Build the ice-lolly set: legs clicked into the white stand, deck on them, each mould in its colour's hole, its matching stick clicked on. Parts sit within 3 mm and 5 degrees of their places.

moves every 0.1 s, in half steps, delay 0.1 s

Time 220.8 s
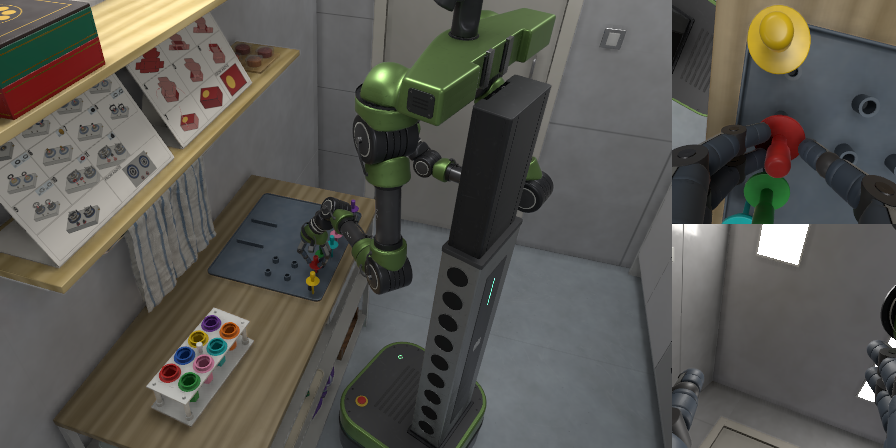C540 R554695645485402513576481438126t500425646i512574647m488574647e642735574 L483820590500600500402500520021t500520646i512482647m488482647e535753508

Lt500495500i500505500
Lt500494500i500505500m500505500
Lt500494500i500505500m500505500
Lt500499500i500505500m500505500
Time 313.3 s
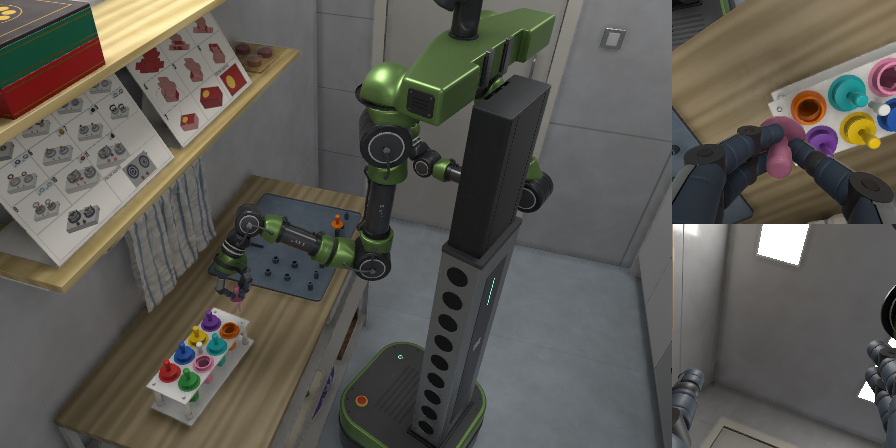C540 R554695645485402513576481438126t500425646i512574647m488574647e642735574 L430781512502600501422502437003t500511645i512491647m488490646e525755524

L427486383498466500500
L429492383498466500500
L432510389498468502500
L441530400498470502500
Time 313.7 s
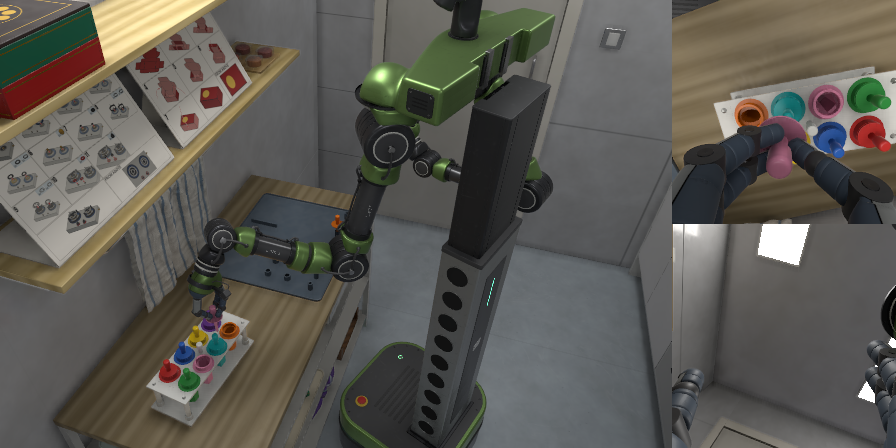C540 R553695645485402512576481438126t500425646i512574647m488574647e642735574 L417779492503600501437502423003t500511645i512491647m488490646e509753521

L458548429498478502500
L475554457
L490540483
L499520494498498502500
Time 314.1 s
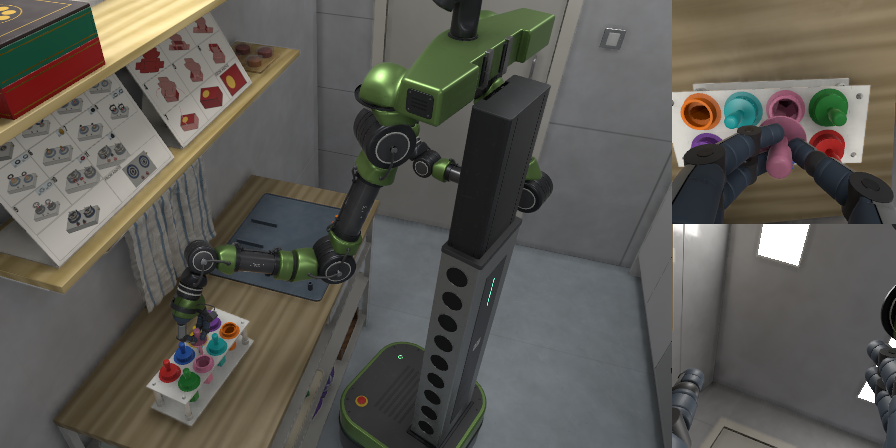C540 R553695645485402512576481438126t500425646i512574647m488574647e642735574 L410787480502600500446502416003t500511645i512491647m488490646e499750516

hold
hold
hold
hold
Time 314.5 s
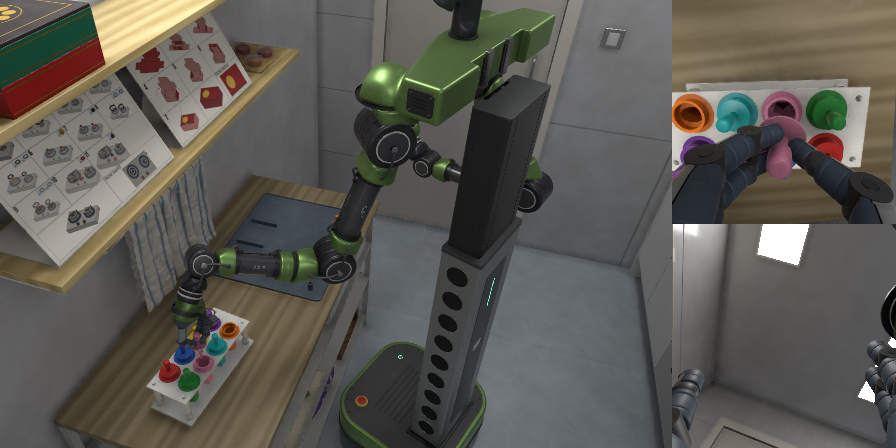C540 R553695645485402513576481438126t500425646i512574647m488574647e642735574 L410789479502600500447501415003t500511645i512491647m488490646e500750516

hold
L504498502
L504496504
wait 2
L502498500
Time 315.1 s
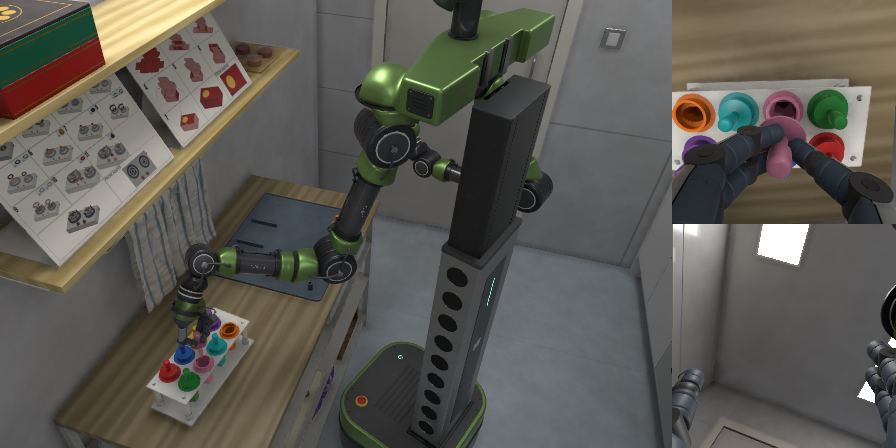C540 R553695645485402513576481438126t500425646i512574647m488574647e642735574 L410788480502600500447501415003t500511645i512491647m488490646e500751517

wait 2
L502516498
L502536498
L504558498
L504566498
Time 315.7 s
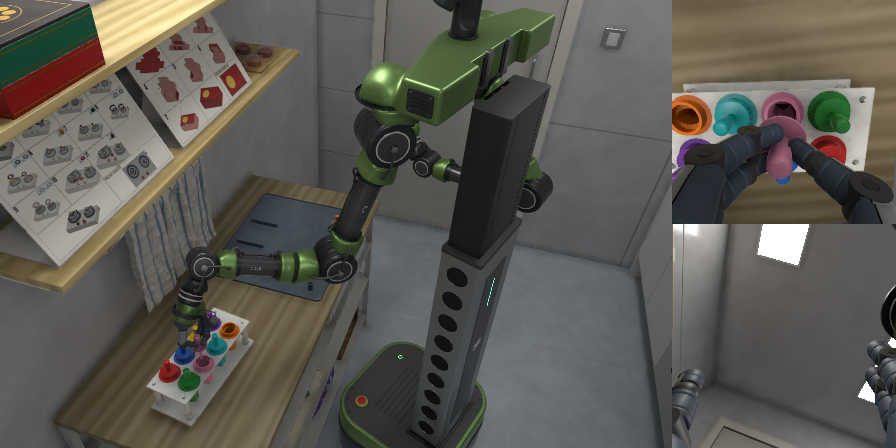C540 R553695645485402513576481438126t500425646i512574647m488574647e642735574 L410792480502600500447501415003t500511645i512491647m488490646e500751517

L504570498
L504566500
L504556500
L504542502
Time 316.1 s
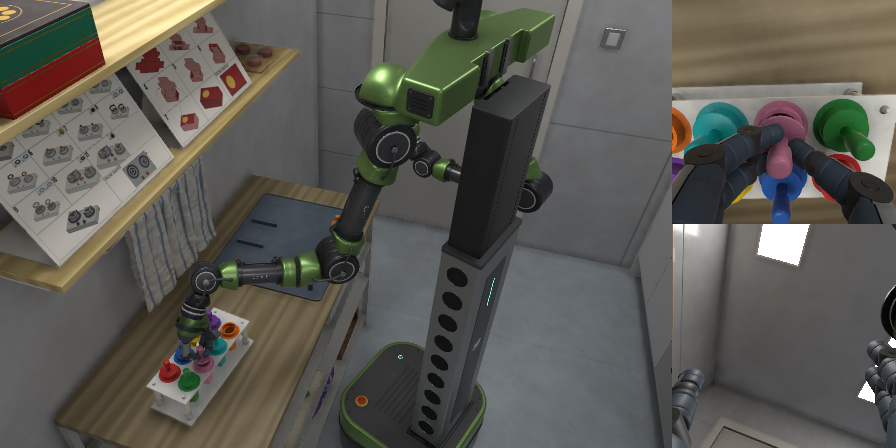C540 R553695645485402513576481438126t500425646i512574647m488574647e642735574 L410804479502600500447501415003t500511645i512491647m488490646e502751517

L504532502
L506528503
L510534503
L510542503500500498500
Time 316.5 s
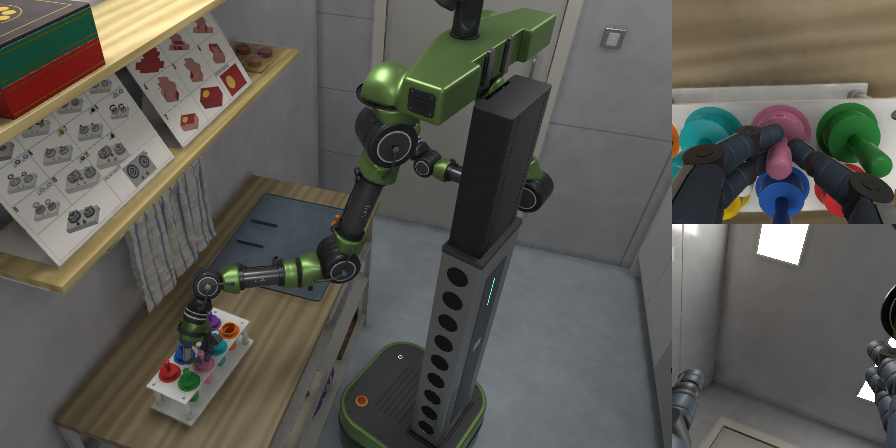C540 R554695645486402513576481438126t500425646i512574647m488574647e642735574 L410807479501600499447500415003t500511645i512491646m488490646e502751517

L510544503
L510544503
hold
hold
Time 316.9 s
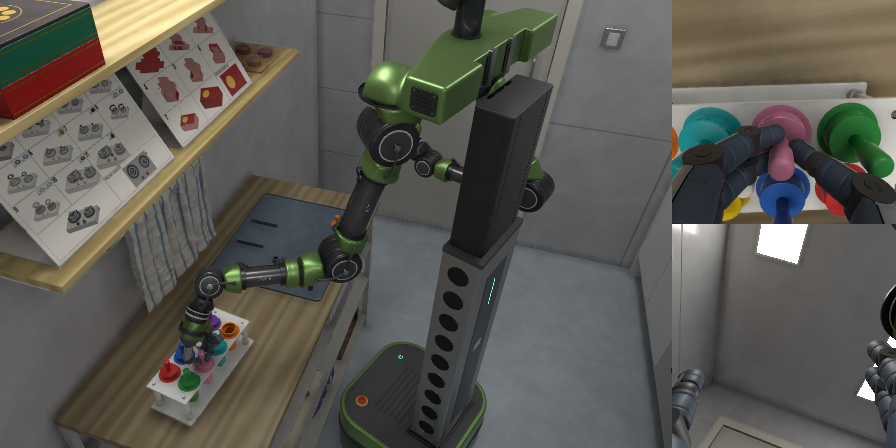C540 R555695645486402513576481438126t500425646i512574647m488574647e642735574 L410807480499600498447498415003t500511645i512492646m488491646e502751517

L504520500
L500500500t500498500
L500496500t500499500i500501500
L500496500t500501500i500499500m500499500
Lt500503500i500498500m500498500
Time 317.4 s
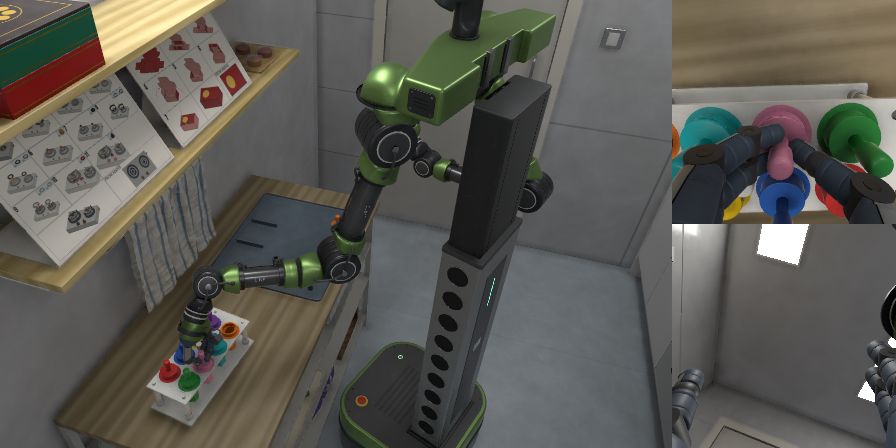C540 R553695645485402512576481438126t500425646i512574647m488574647e642735574 L410807479502600499447500415003t500511645i512492646m488490646e502751517

Lt500504500i500496500m500496500
Lt500505500i500495500m500495500
Lt500506500i500492500m500493500
L502498500i500493500
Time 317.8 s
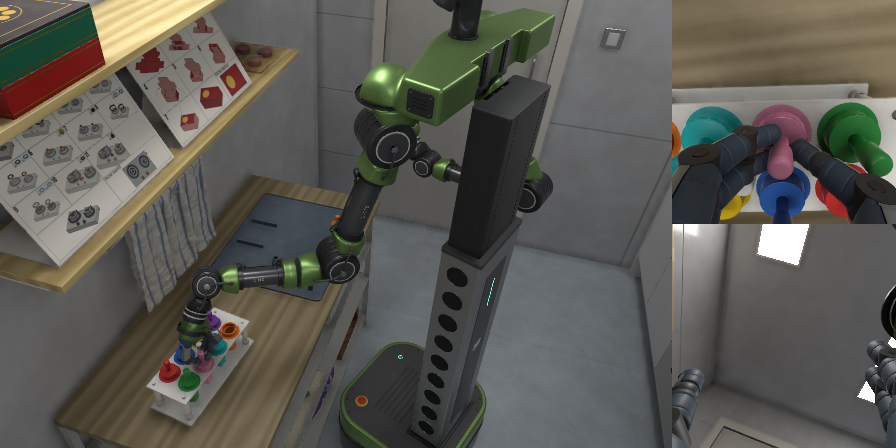C540 R554695645485402513576481438126t500425646i512574647m488574647e642735574 L410807480502600499447500415009t500515645i512488646m488487646e502751517

hold
Lt500502500m500498500
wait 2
L502496502
L502494502
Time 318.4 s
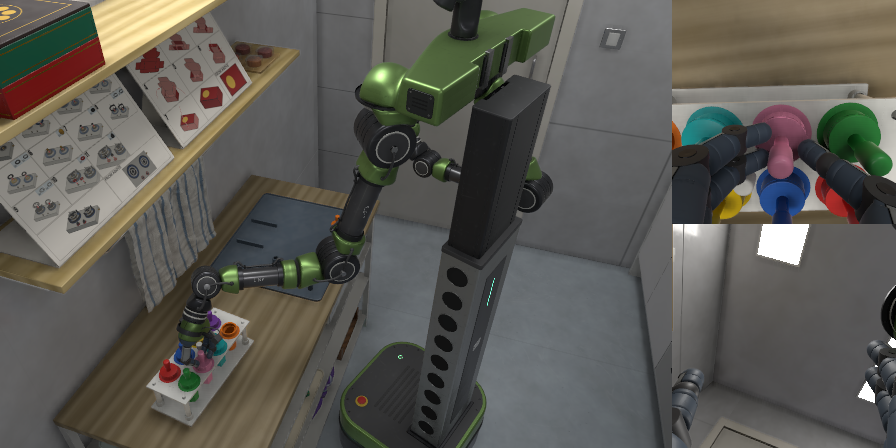C540 R553695645485402513576481438126t500425646i512574647m488574647e642735574 L410807480502600499447500415021t500520645i512482646m488482646e502751517

L502488502
L502468500
L504442502t500503500i500496500m500496500
L509418511500502500500
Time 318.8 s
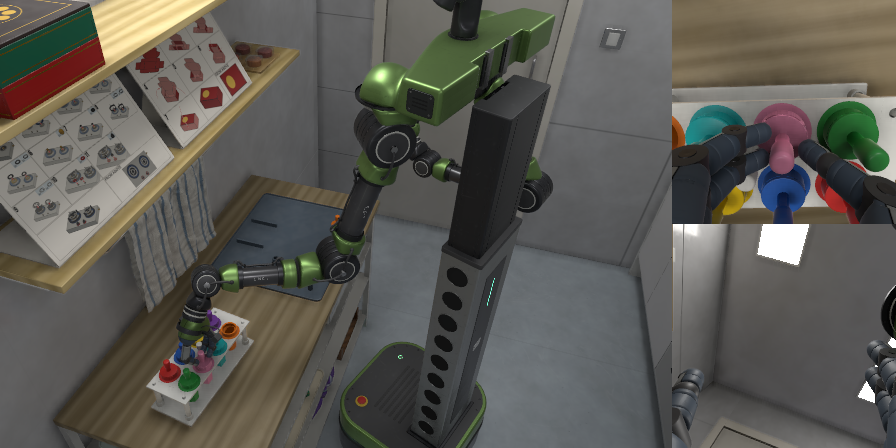C540 R553695645485402513576481438126t500425646i512574647m488574647e642735574 L410805480502600499447500415021t500520645i512482646m488482646e502751517

L517412526500506500500i500497500
L532430554500514500500
L547456582500522500500
L562484606502528498500
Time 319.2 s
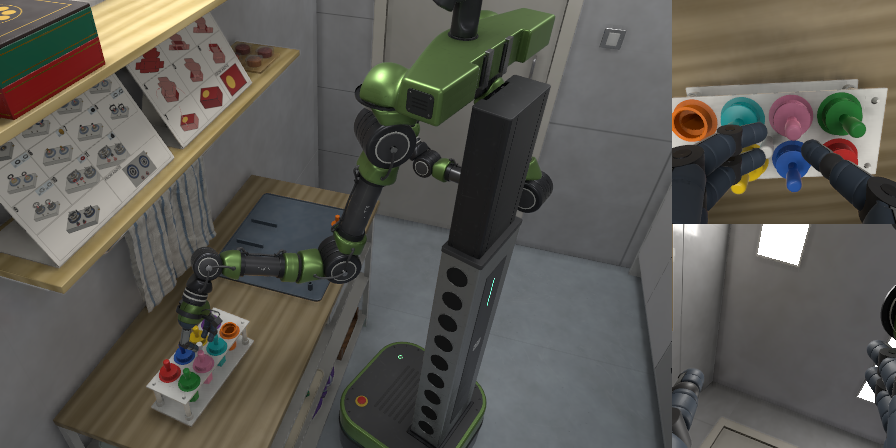C540 R553695645485402513576481438126t500425646i512574647m488574647e642735574 L412792483501600499444500417027t500523645i512478646m488478646e504752518

L569500619502530498500
L570510623502530500500
L570514623502530500500
L570514621502532500500
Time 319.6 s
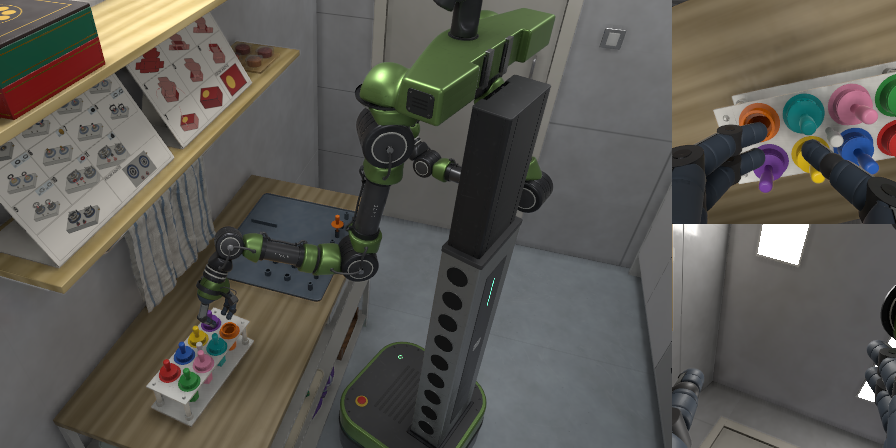C540 R553695645485402513576481438126t500425646i512574647m488574647e642735574 L423790502502600499431501428028t500523645i512478646m488478646e518755523

L570514621502532500500
L570514623502532500500
L570514623502530498500
L570514623502530498500
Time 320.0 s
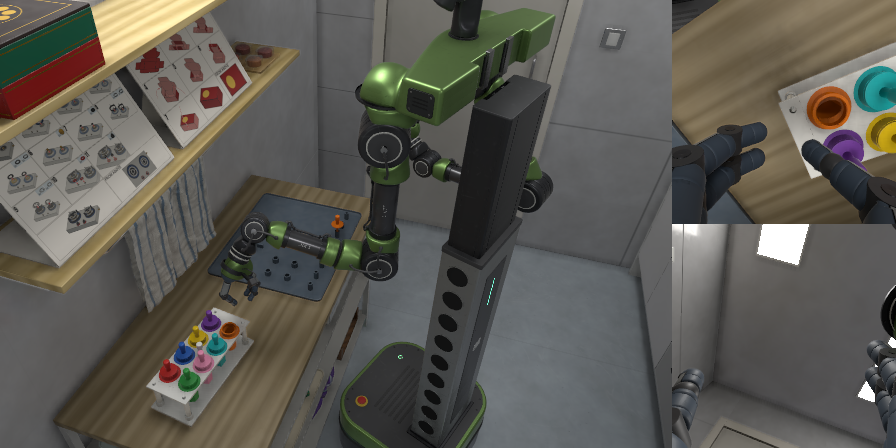C540 R554695645485402513576481438126t500425646i512574647m488574647e642735574 L435793523501600499419500442028t500523645i512478646m488478646e532755523

L570514621502530498500
L570514623502532500500
L568514623502532500500
L568514623502532500500
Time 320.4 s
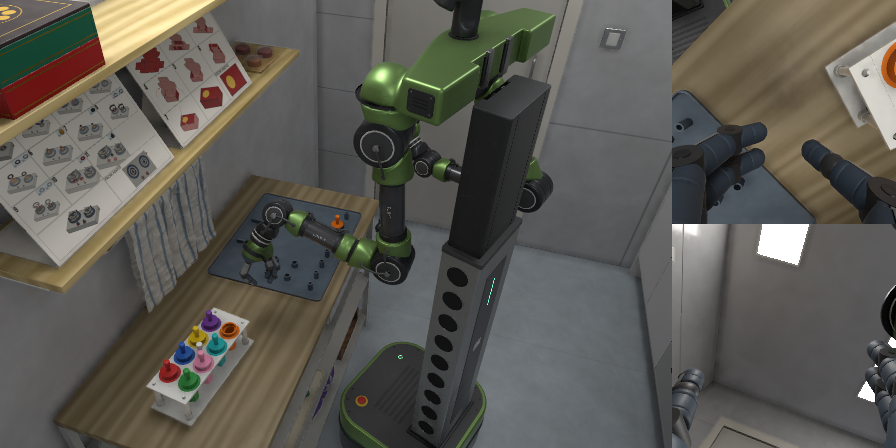C540 R554695645485402513576481438126t500425646i512574647m488574647e642735574 L447795544501600499410501457028t500523645i512478646m488478646e540754519

L568514623502530498500
L570514623502530498500
L568514625502532498500
L568514625502532498500
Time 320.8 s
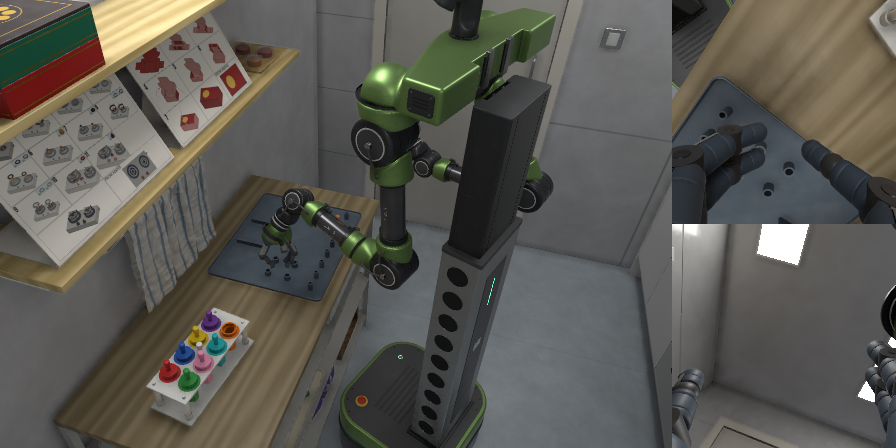C540 R554695645485402513576481438126t500425646i512574647m488574647e642735574 L458797565501600499403500475028t500523645i512478646m488478646e539754514

L568514625504532500500
L570514625504530498500
L570514625502530498500
L568514625502530498500
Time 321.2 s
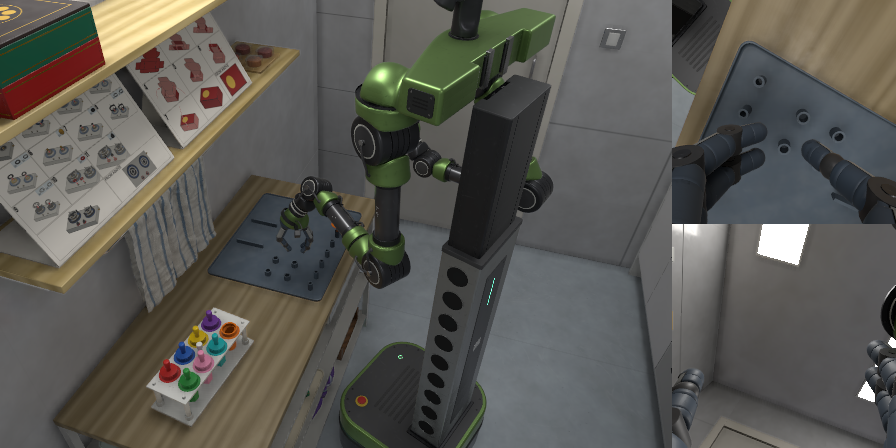C540 R554695645485402513576481438126t500425646i512574647m488574647e642735574 L470800586500600499400500493028t500523645i512478646m488478646e533755515

L568514625502532500500
L568514625502532500500
L570514625502532500500
L570512623502530498500
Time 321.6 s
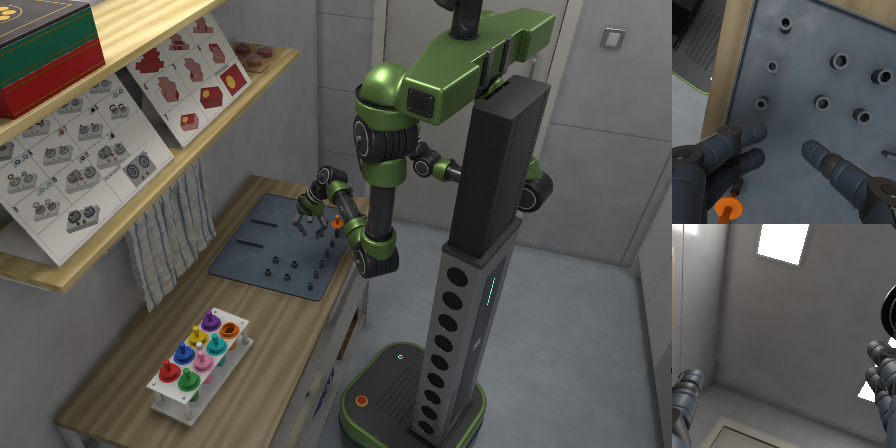C540 R554695645485402513576481438126t500425646i512574647m488574647e642735574 L482802607500600499401500512028t500523645i512478646m488478646e527755525

L570512623502530498500
L568512621502530498500
L567512617502530500500
L557510601502526500500
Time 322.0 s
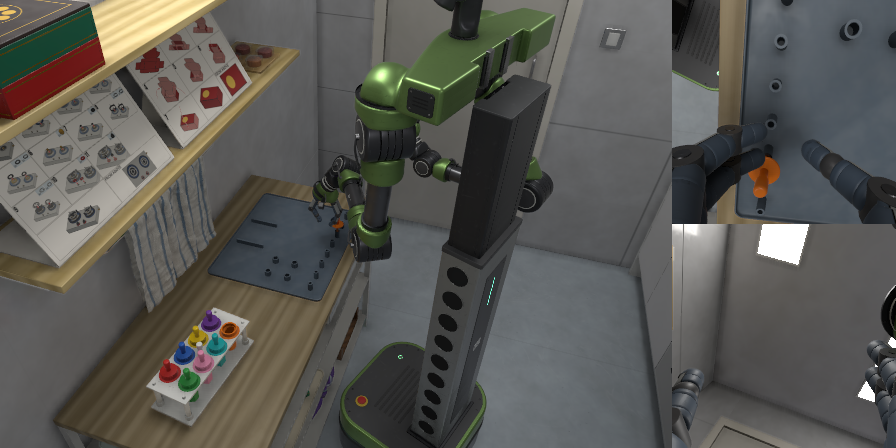C540 R554695645485402513576481438126t500425646i512574647m488574647e642735574 L495805631500600499405500532028t500523645i512478646m488478646e525753543

L545508578502522500500
L527504545
hold
L504498504
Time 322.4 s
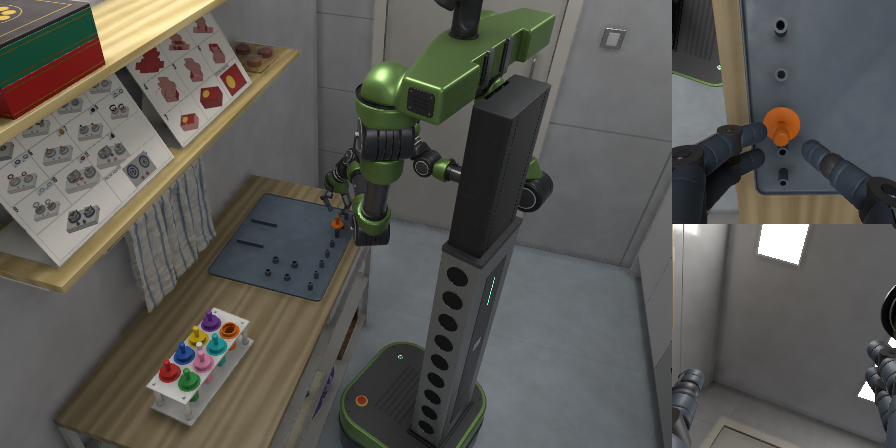C540 R554695645485402513576481438126t500425646i512574647m488574647e642735574 L502807644500600500410500543028t500523645i512478646m488478646e525751551

hold
hold
hold
hold
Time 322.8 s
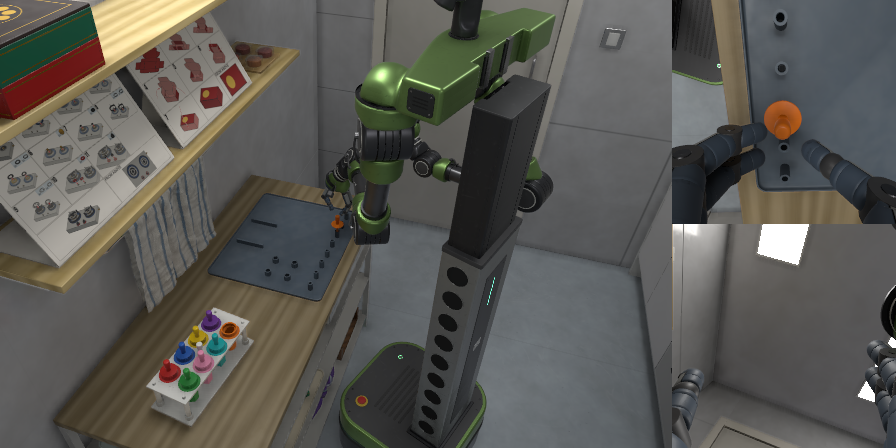C540 R554695645485402513576481438126t500425646i512574647m488574647e642735574 L502806644500600500410500543028t500523645i512478646m488478646e525751551

L498500496
hold
L499500494
hold
hold
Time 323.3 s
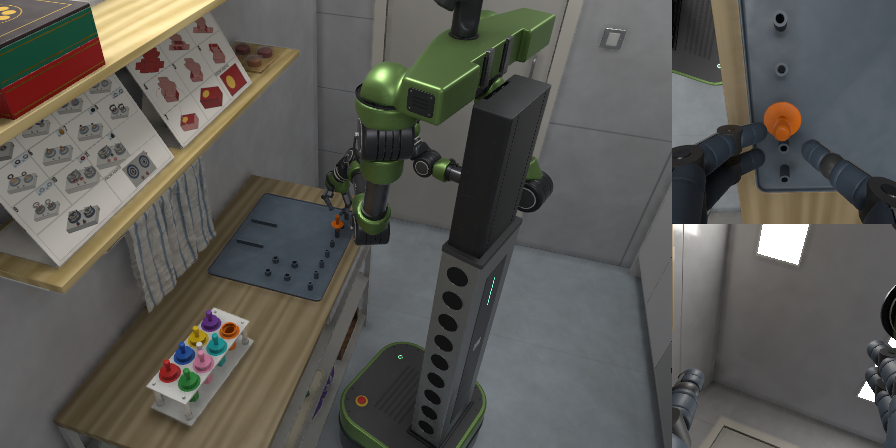C540 R554695645485402513576481438126t500425646i512574647m488574647e642735574 L502807644500600500410500543028t500523645i512478646m488478646e525751550

hold
L500518502500502500500
L498538504t500497500i500503500m500503500
L498554504t500499500i500501500m500501500
L498558500500502500500t500498500i500503500m500502500
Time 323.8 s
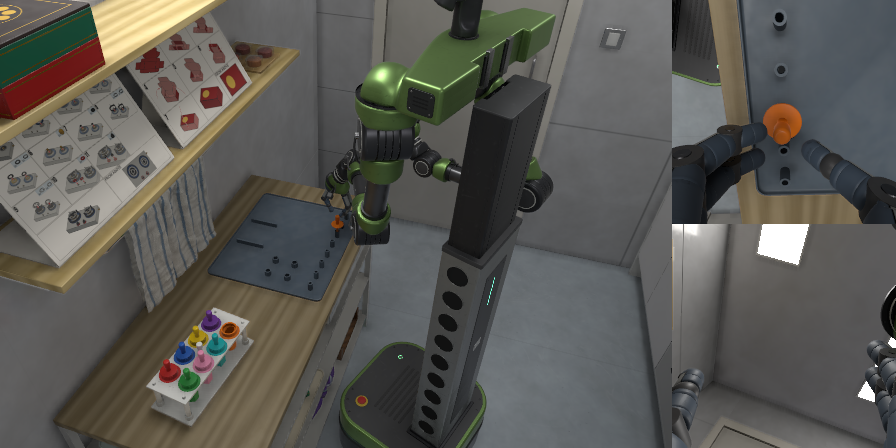C540 R554695645485402513576481438126t500425646i512574647m488574647e642735574 L502809644500600500410500543027t500522645i512478646m488478646e525751551

L500550498i500501500
L502540498
L502524498m500500501
Li500501500m500501500
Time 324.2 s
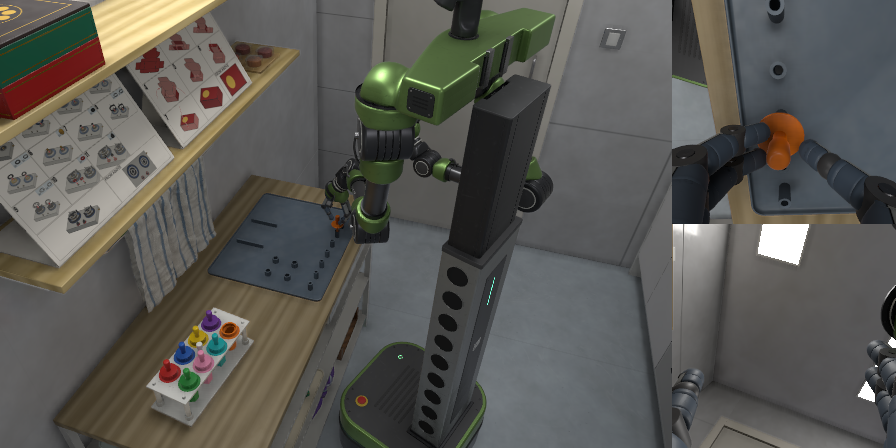C540 R554695645485402513576481438126t500425646i512574647m488574647e642735574 L502818645500600500410500544023t500521645i512480646m488480646e525751552

L500502498m500501500
Lt500499500
Li500501500
hold
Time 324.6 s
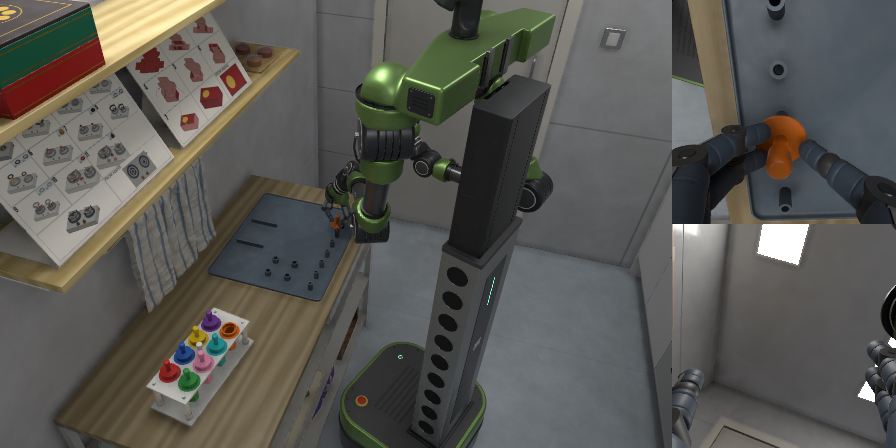C540 R554695645485402513576481438126t500425646i512574647m488574647e642735574 L502820645500600500410500544022t500520645i512481646m488480646e525751552

Lt500499500i500501500
Lt500497500i500504500m500504500
hold
Lt500497500i500504500m500504500
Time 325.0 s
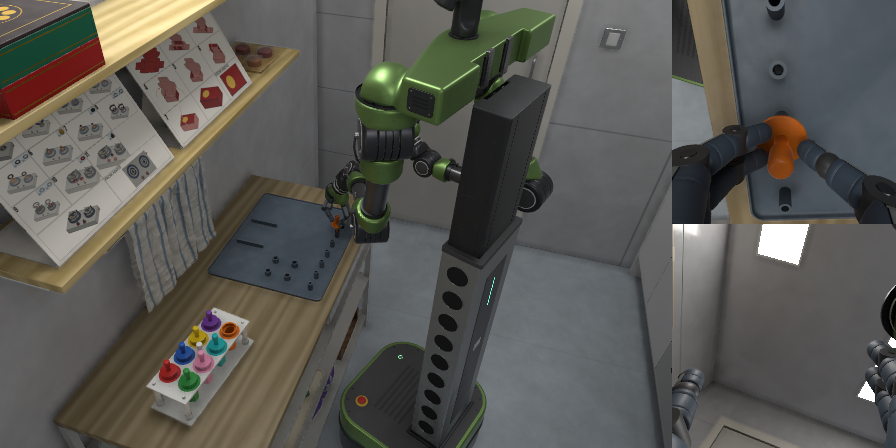C540 R554695645485402513576481438126t500425646i512574647m488574647e642735574 L502820645500600500410500544020t500519645i512483646m488481646e525751552

Lt500497500i500504500m500504500
Lt500497500i500504500m500504500
Lt500497500i500504500m500504500
Lt500497501i500504500m500504500
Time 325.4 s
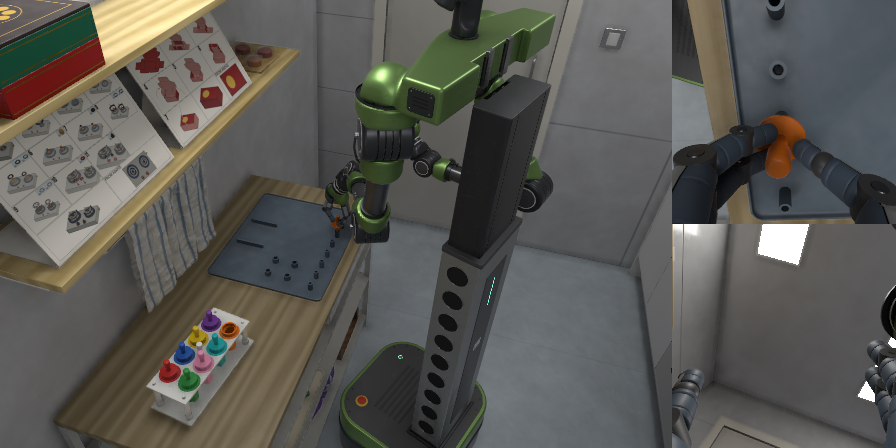C540 R554695645485402513576481438126t500425646i512574647m488574647e642735574 L502820645500600500410500544011t500515645i512487646m488486646e525751552

Lt500497501i500504500m500504500
Lt500496500i500504500m500504500
Lt500501500i500502500m500504500
Lt500501500i500499500m500505500
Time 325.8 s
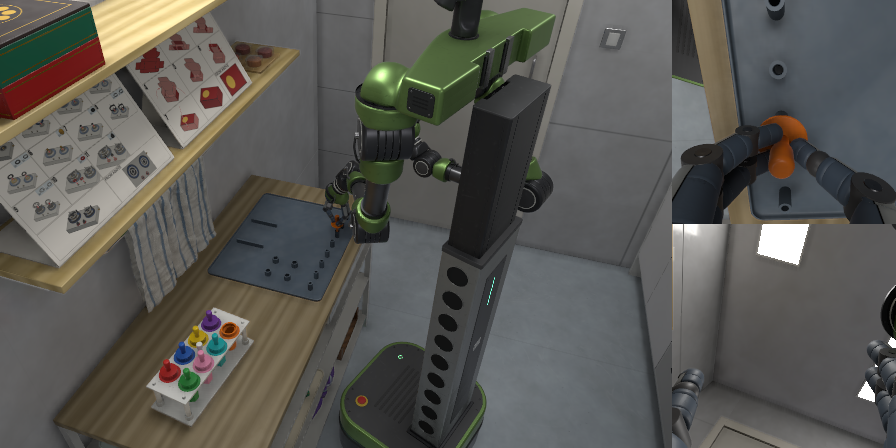C540 R554695645485402513576481438126t500425646i512574647m488574647e642735574 L502820645500600500410500544004t500512646i512491647m488491646e525751552

Li500499500m500505500
Lt500496499i500502500m500500499
Li500503499
Lm500499499
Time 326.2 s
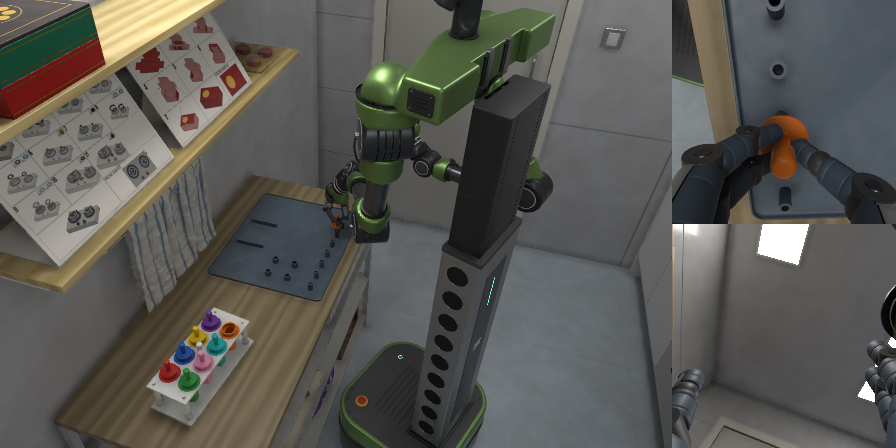C540 R554695645485402513576481438126t500425646i512574647m488574647e642735574 L502820645500600500410500544004t500513646i512491647m488493647e525751552

Lm500501499
Lm500501500
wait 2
L500474498
L498448498
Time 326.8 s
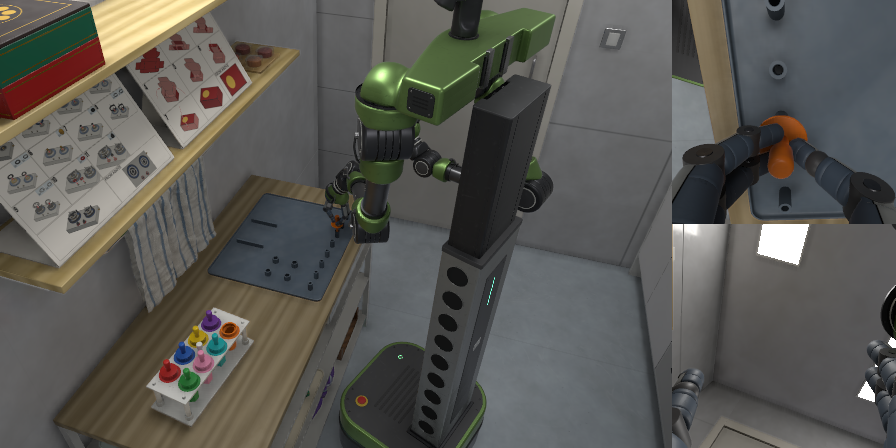C540 R554695645485402513576481438126t500425646i512574647m488574647e642735574 L502820645500600500410500544003t500512645i512491647m488492646e525751552

L495418489500496500500
L487408476500492500500
L472418448500484500500
L455436422498476500500
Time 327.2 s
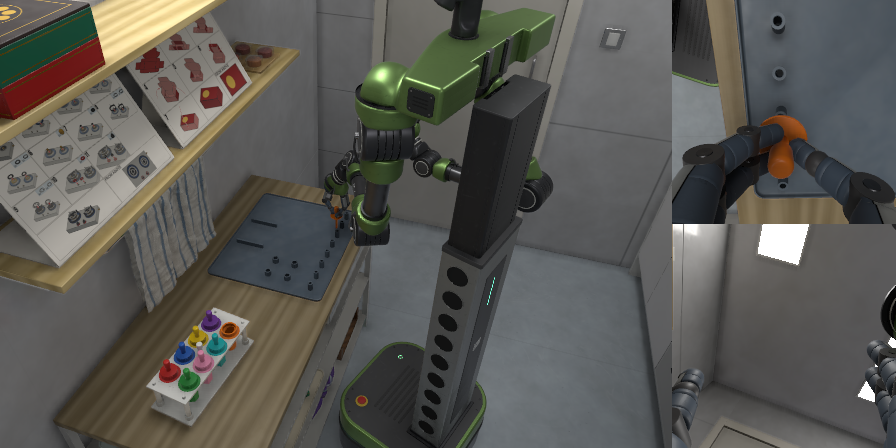C540 R554695645485402513576481438126t500425646i512574647m488574647e642735574 L501807643500600500409500542003t500512645i512491647m488492646e525751550

L442462396498470500500
L435476388498466500500
L433486381498462500500
L433486381498462500500
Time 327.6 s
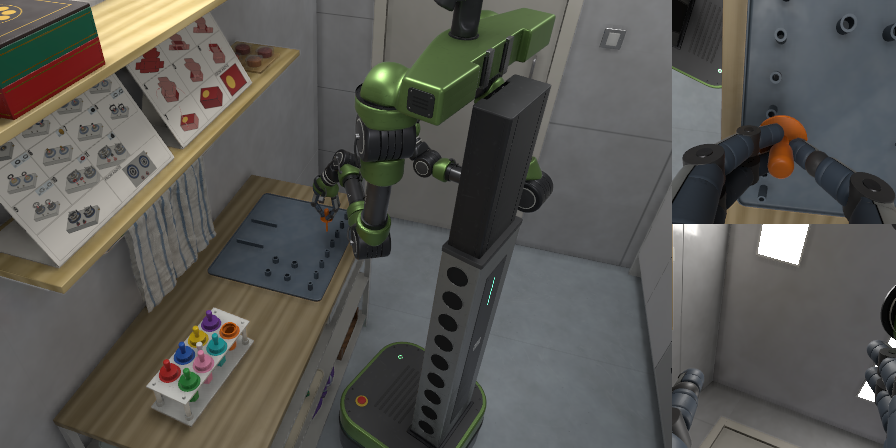C540 R554695645485402513576481438126t500425646i512574647m488574647e642735574 L491800626501600500403501525003t500512645i512491647m488492646e525754539

L433488381498462500500
L433488383500464500500
L433488383500464500500
L435488384498464502500
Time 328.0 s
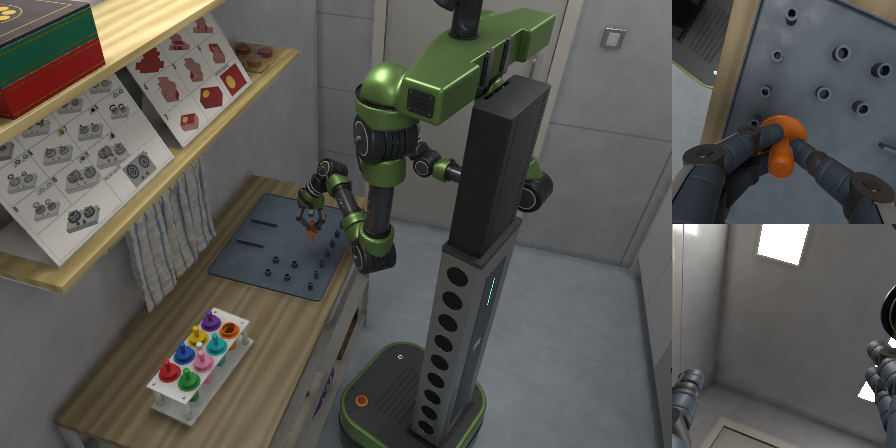C540 R554695645485402513576481438126t500425646i512574647m488574647e642735574 L479798606501600500400501503003t500512645i512491647m488492646e526755527

L433488381498462502500
L433488383498462502500
L433488383498462502500
L435488384498464502500
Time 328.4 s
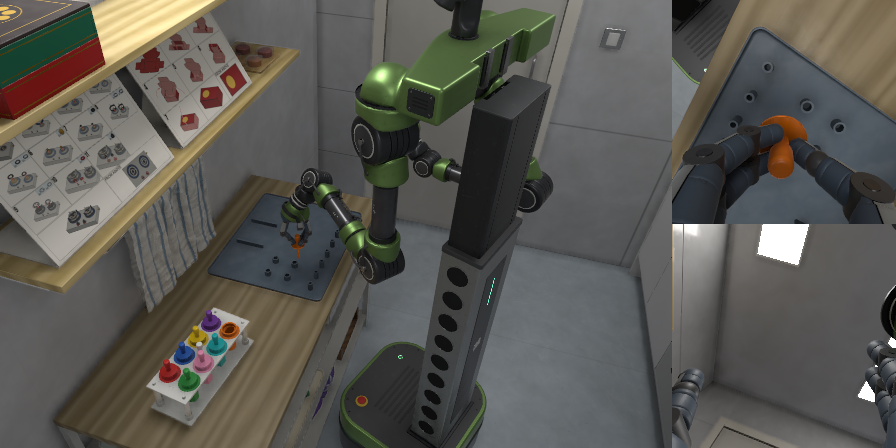C540 R554695645485402513576481438126t500425646i512574647m488574647e642735574 L468796586501600500402501481003t500512645i512491647m488492646e531755519

L433488383498464502500
L433488381498464500500
L433488383498462500500
L433488383498462502500
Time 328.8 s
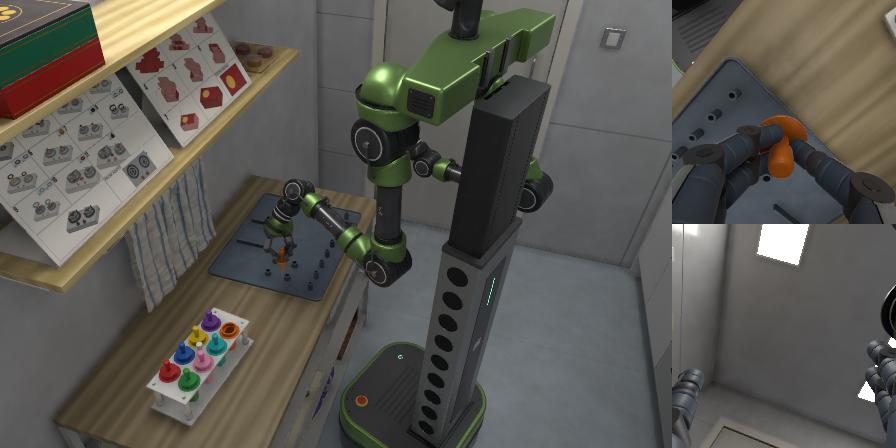C540 R554695645485402513576481438126t500425646i512574647m488574647e642735574 L455794563502600500409502458003t500512645i512491647m488492646e536754517

L431488383498462502500
L431488383496464502500
L431488383496464502500
L431488383496464502500
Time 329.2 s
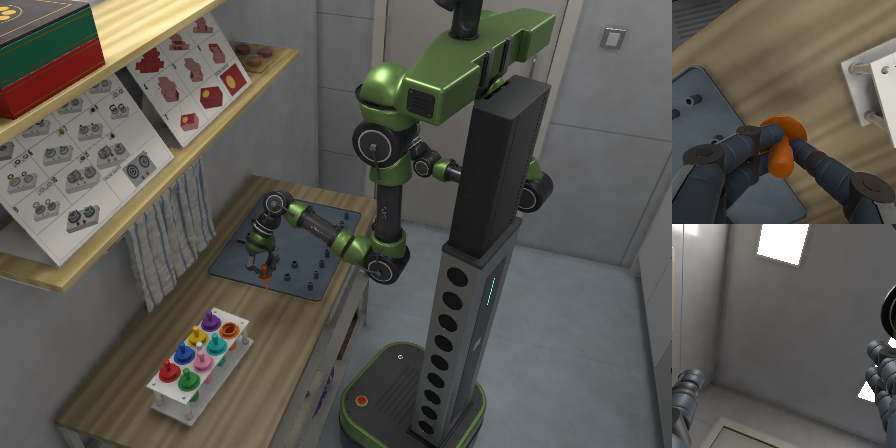C540 R554695645485402513576481438126t500425646i512574647m488574647e642735574 L445792546502600500419501441003t500512645i512491647m488492646e535755520

L431488383498462502500
L431488383498464502500
L431488385498464502500
L432488389498466502500
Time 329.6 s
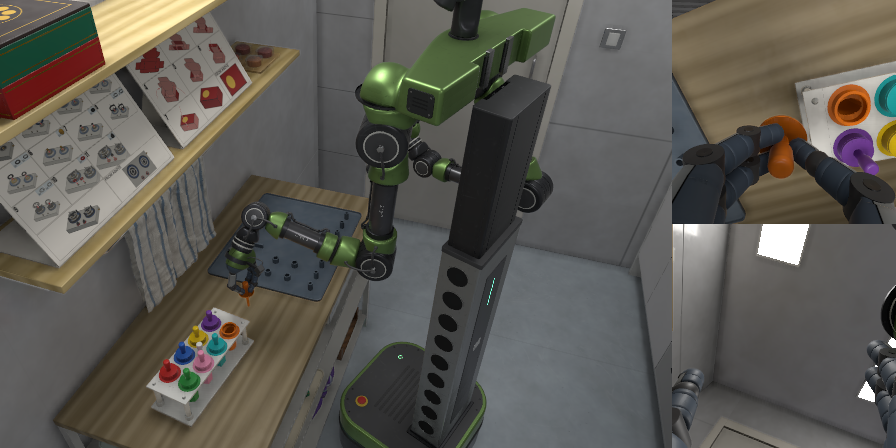C540 R554695645485402513576481438126t500425646i512574647m488574647e642735574 L434790526501600499434500425003t500512645i512491647m488492646e528755524

L443488405498470500500
L455490424498476500500
L473494455
L488496479498492502500
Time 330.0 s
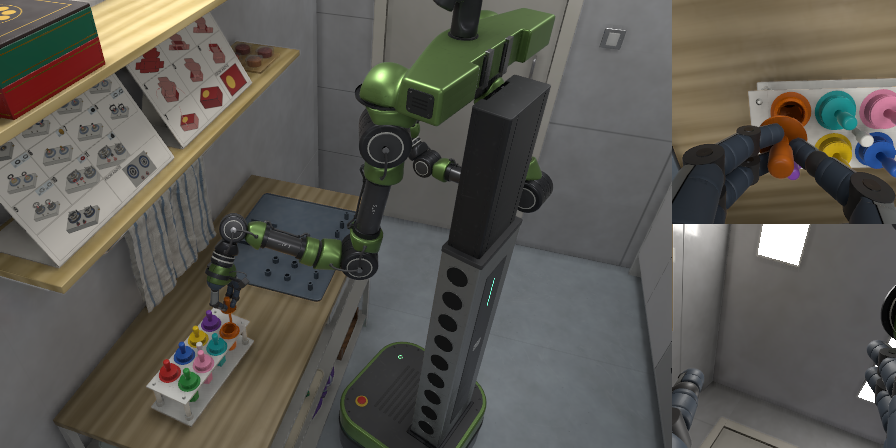C540 R553695645485402513576481438126t500425646i512574647m488574647e642735574 L424788510502600499448500415003t500512645i512491647m488492646e517754524

hold
hold
hold
hold
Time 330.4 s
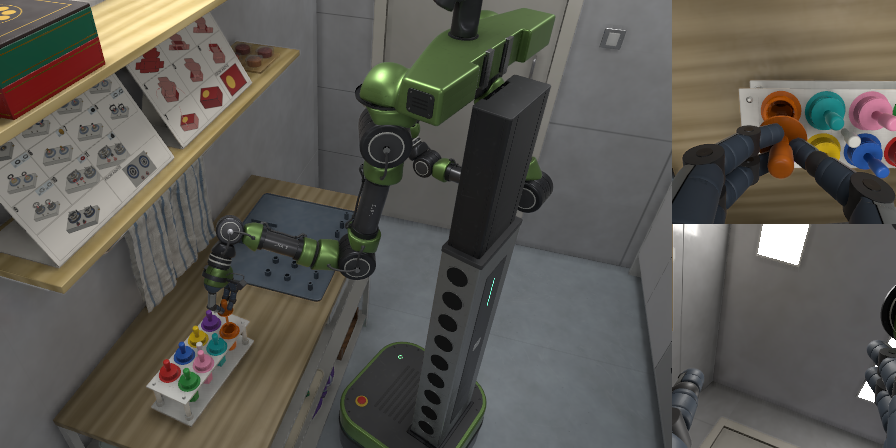C540 R554695645485402513576481438126t500425646i512574647m488574647e642735574 L423788508501600499450499413003t500512645i512491647m488492646e515754524

hold
L502500502
hold
L504498502
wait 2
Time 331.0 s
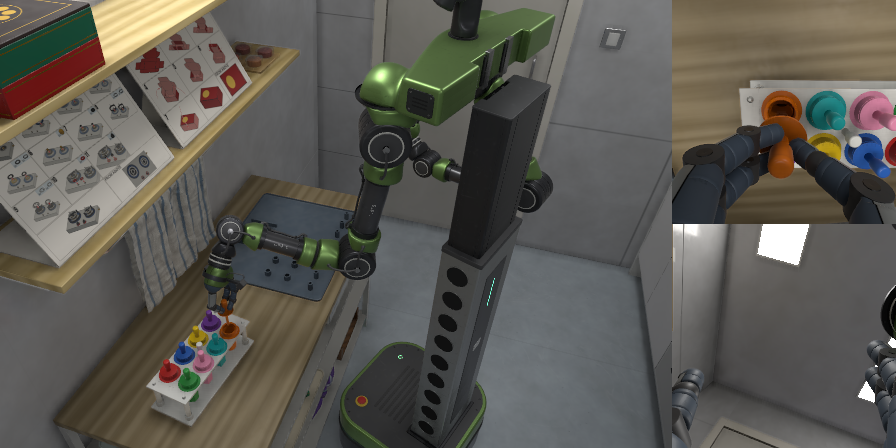C540 R553695645485402513576481438126t500425646i512574647m488574647e642735574 L423788509501600498450499413003t500512645i512491647m488492646e515754524

hold
L502518500500502500500
L502536500
L502558500
L500566500
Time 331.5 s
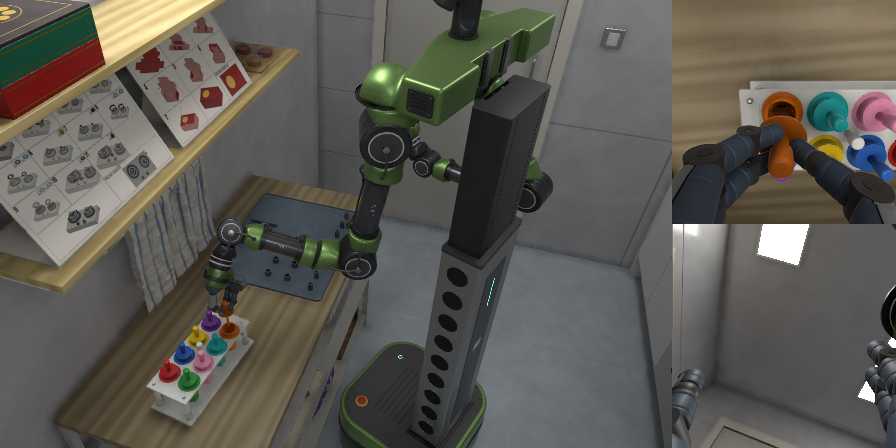C540 R553695645485402513576481438126t500425646i512574647m488574647e642735574 L423791509501600498449499414003t500512645i512491647m488492646e516754524

L500572500
L502568500
L504556500
L504542500
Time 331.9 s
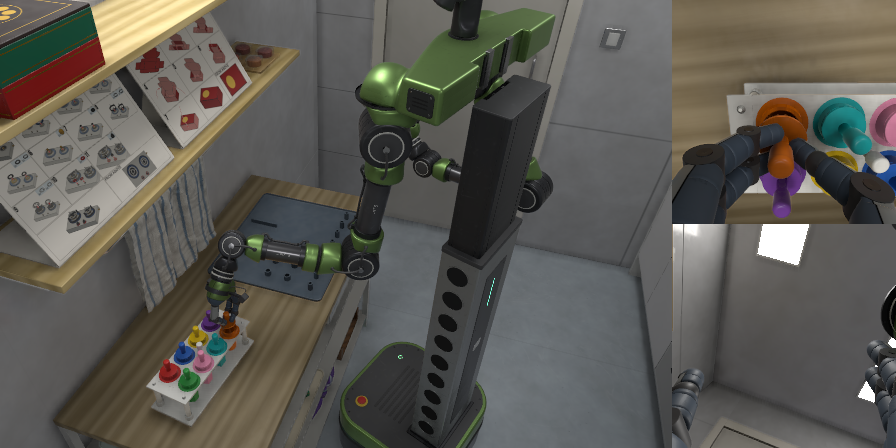C540 R553695645485402513576481438126t500425646i512574647m488574647e642735574 L423803509501600498449499414003t500512645i512491647m488492646e517754524

L506532501
L506528501
L510534501
L510542501
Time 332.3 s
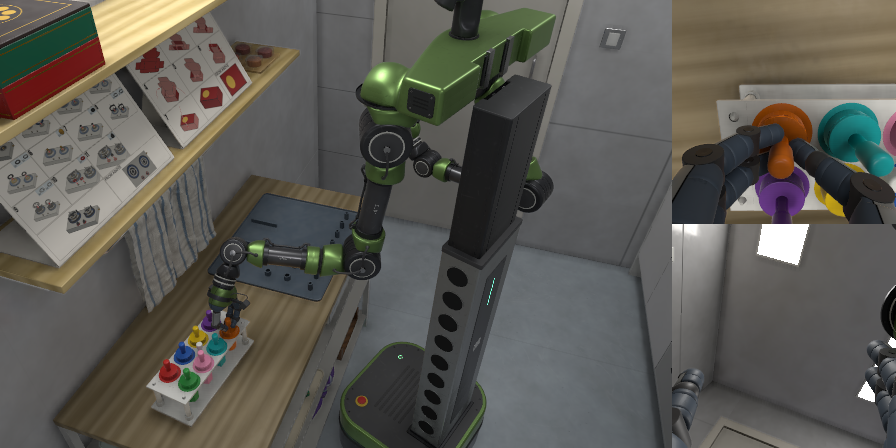C540 R554695645486402513576481438126t500425646i512574647m488574647e642735574 L423807509500600498449498414003t500512645i512491646m488492646e518754524

L510544501
hold
hold
hold
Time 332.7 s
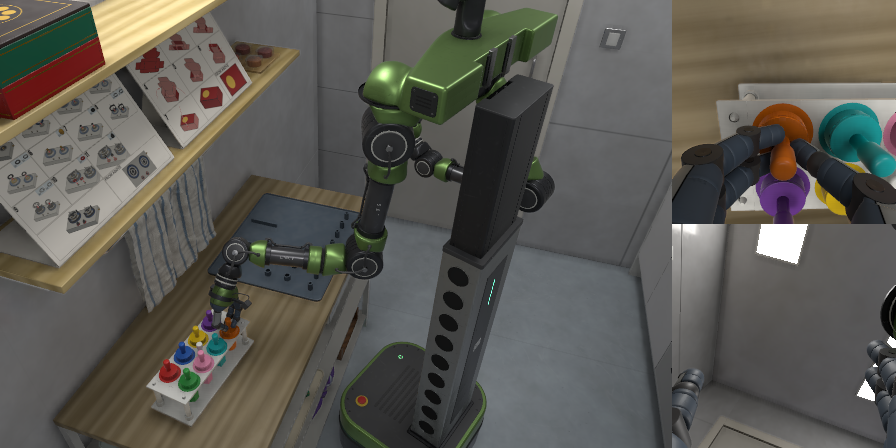C540 R555695645486402513576481438126t500425646i512574647m488574647e642735574 L424808509498600497449497414003t500512645i512492645m488493645e519754524

L504520498
L500500498
L500496498t500499500i500498501m500497501
L500496500t500504501i500493501m500492501
Lt500508501i500490501m500489501
